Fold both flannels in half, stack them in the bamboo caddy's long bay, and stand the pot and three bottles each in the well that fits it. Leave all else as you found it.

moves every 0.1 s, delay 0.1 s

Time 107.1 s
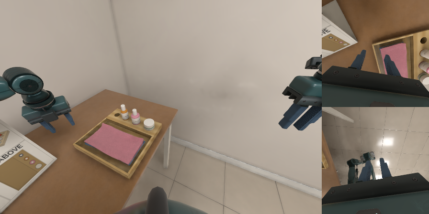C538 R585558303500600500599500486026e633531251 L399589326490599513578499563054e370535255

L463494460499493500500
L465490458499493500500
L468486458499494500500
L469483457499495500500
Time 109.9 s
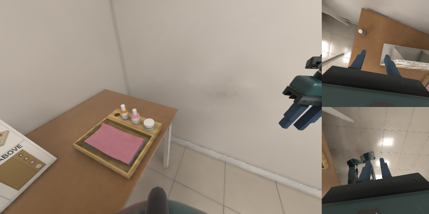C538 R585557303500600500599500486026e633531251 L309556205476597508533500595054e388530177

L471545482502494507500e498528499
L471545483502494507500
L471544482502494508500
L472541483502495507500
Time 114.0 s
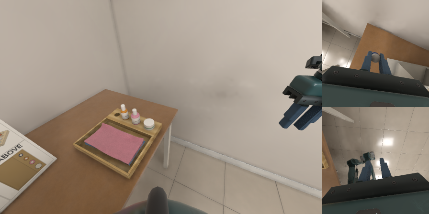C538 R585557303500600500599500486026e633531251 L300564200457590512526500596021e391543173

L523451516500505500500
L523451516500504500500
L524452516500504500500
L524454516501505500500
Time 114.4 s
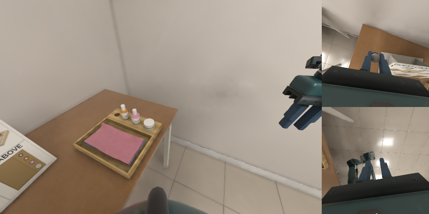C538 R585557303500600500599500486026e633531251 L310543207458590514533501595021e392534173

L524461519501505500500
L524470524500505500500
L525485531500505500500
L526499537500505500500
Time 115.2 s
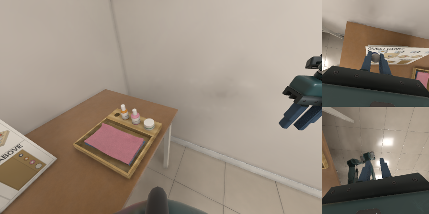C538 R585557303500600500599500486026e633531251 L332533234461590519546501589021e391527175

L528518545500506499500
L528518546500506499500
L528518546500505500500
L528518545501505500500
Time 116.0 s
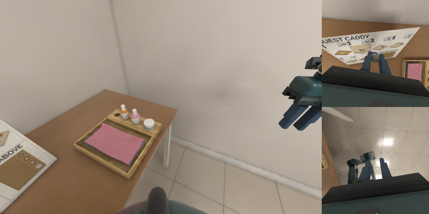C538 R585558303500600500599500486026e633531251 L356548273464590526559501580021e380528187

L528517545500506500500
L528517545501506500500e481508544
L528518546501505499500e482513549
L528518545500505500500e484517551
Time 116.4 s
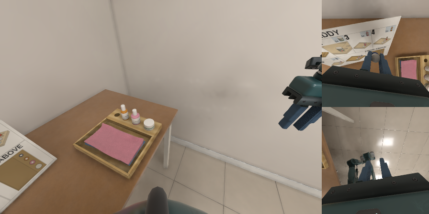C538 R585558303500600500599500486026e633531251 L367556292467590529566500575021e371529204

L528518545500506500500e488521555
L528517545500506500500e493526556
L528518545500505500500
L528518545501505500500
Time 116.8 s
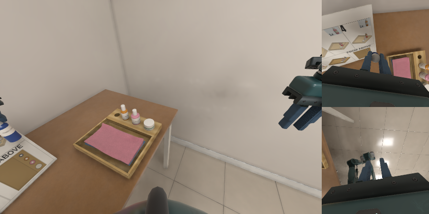C538 R585558303500600500599500486026e633531251 L379564312470590531572500570021e366538227

L528517544501505500500
L529517544500505500500
L531516543500504500500
L533516543500503500500
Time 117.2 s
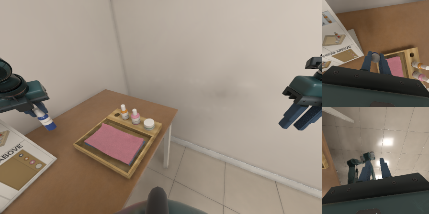C538 R585557303500600500599500486026e633531251 L391571331472590533576500565021e369550251

L533516541501502500500e523513543
L534516541501502500500
L534516541501502500500
L534516541500502500500
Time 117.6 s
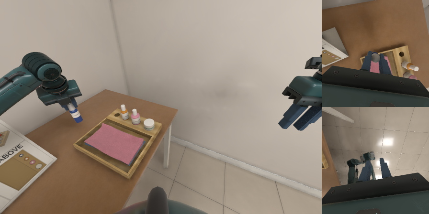C538 R585558303500600500599500486026e633531251 L405578349473590534578500562021e379557271

L534515540501502500500
L534515540501502500500
L533516540501502500500
L532516540501502500500
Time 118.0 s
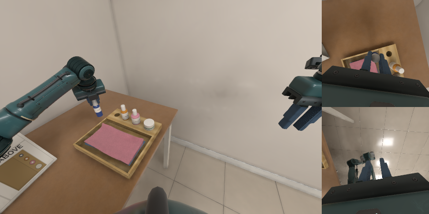C538 R585558303500600500599500486026e633531251 L420585366474590535580500560021e393560286

L527516534501502500500
L522517527500502500500
L514515518
L507512510
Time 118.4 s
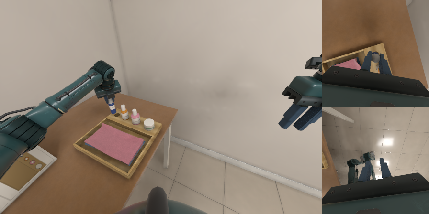C538 R585558303500600500599500486026e633531251 L431592380474590535581501558021e408561296

L502506504
L500502501
hold
hold
L499503500
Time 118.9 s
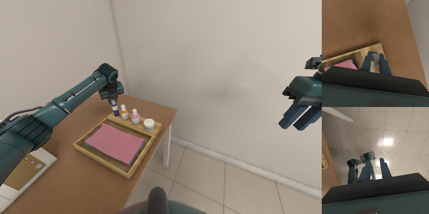C538 R585558303500600500599500486026e633531251 L432595382475590535581500558021e411562298

L500507500
L500511500e498502499
L500514500
L499516500
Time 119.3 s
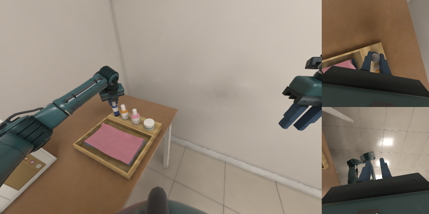C538 R585557303500600500599500486026e633531251 L432598382475590535581500558021e410562297

L500518500
L500516500
L500512500
hold
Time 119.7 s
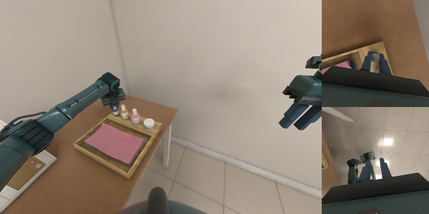C538 R585557303500600500599500486026e633531251 L432605382475590535581500558021e410565297

hold
L500501500
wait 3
L500501500500500500523
hold
hold
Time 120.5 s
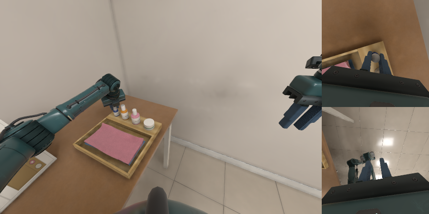C538 R585557303500600500599500486026e633531251 L432606382475590535581500558023e410566297

hold
hold
hold
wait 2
L500493500
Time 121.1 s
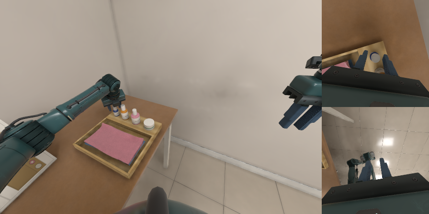C538 R585557303500600500599500486026e633531251 L432606382475590535581500558044e410566296

L500485500500500500503
L501477497
L501472493500500500505
L501469486
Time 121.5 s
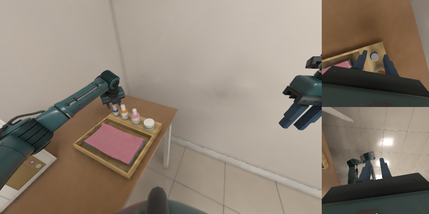C538 R585557303500600500599500486026e633531251 L432600381475590536581500558047e410564297

L501470478500500500506
L502474469e480494490
L503477461
L502480460
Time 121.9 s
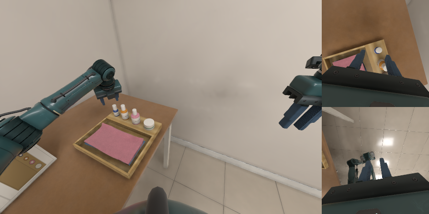C538 R585557303500600500599500486026e633531251 L433588372475590536582500558058e404561294

L502483464e482494489
L502487472e484487492
L501491479499500500503e488488494
L501496488e492491496
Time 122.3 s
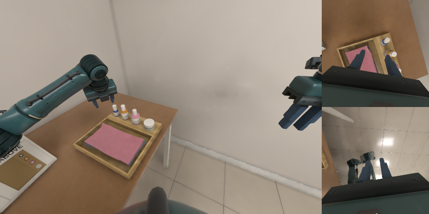C538 R585558303500600500599500486026e633531251 L434580357475590536582500558058e396558290

Le498497499
hold
hold
hold
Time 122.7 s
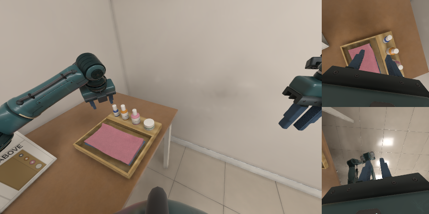C538 R585558303500600500599500486026e633531251 L434579354475590536582500558061e394556289

hold
hold
hold
hold
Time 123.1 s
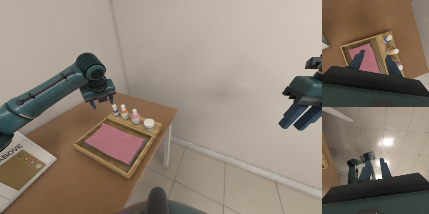C538 R585558303500600500599500486026e633531251 L434579354475590536582500558061e394556289

hold
hold
hold
hold
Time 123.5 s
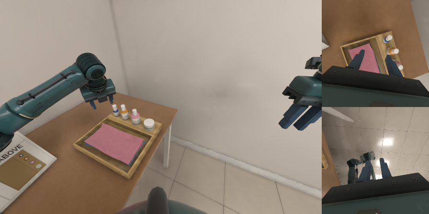C538 R585558303500600500599500486026e633531251 L434579354475590536582500558061e394556289

done
